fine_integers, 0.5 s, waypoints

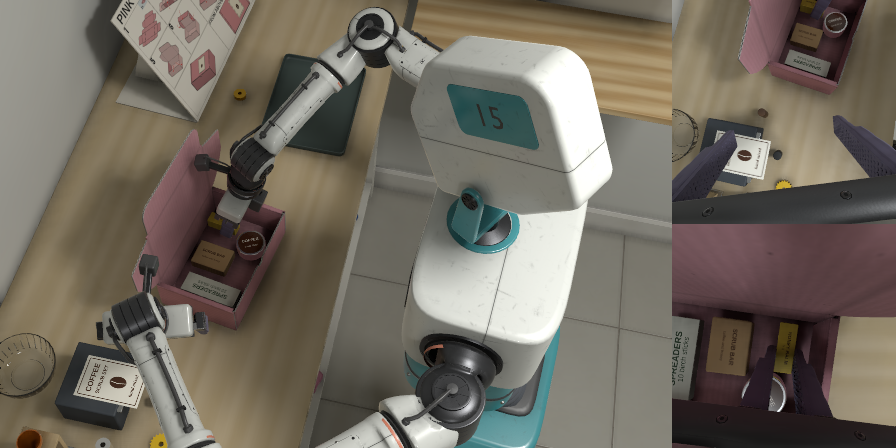R 541 -144 853, 24 -1 -97, -7 -100 -1, 21. L 526 175 1019, 15 -34 -93, -91 -41 0, 128. Base. Camera 83 718 2399, 14 -51 -85, -95 -30 2
54076,-14444,85347,31154,-1044,3876,2123,52632,17516,101860,24351,-15710,4702,12784,0,0,0

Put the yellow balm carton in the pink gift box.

54076,-14444,83947,31151,-1176,3901,3123,52563,17534,101815,24391,-15679,4753,12800,-54,3,3
